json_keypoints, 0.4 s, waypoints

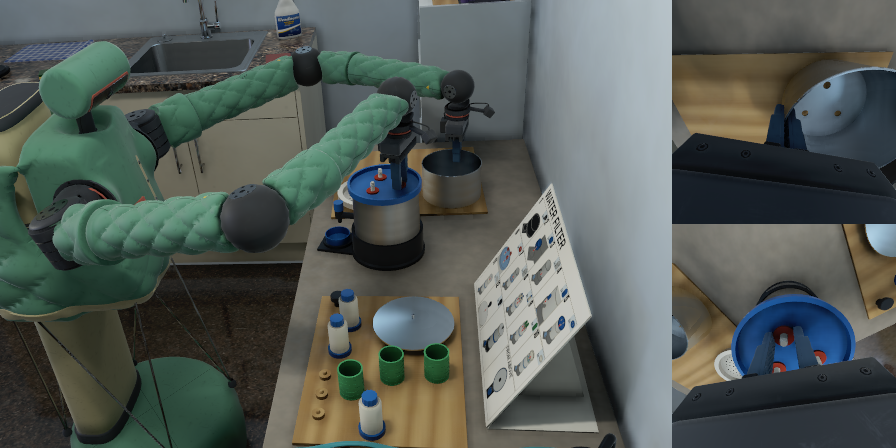R 793 -12 200, 0 0 -100, -36 -93 0, 27. L 947 325 86, 0 0 -100, -22 -97 0, 3. Base. Camera 832 -1430 984, -12 84 -53, 99 9 -8
{"right": {"points": [793.2, -11.3, 320.1, 801.4, 10.4, 200.0, 784.6, -33.8, 200.2]}, "left": {"points": [946.6, 325.1, 205.8, 944.2, 313.9, 85.8, 949.3, 336.1, 85.8]}, "base": [0.0, 0.0, 0.000]}

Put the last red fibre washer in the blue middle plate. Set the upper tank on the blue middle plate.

{"right": {"points": [793.9, -11.3, 317.1, 804.1, 15.5, 197.0, 783.3, -38.9, 197.2]}, "left": {"points": [946.8, 324.9, 204.8, 944.6, 315.0, 84.8, 949.0, 334.5, 84.8]}}
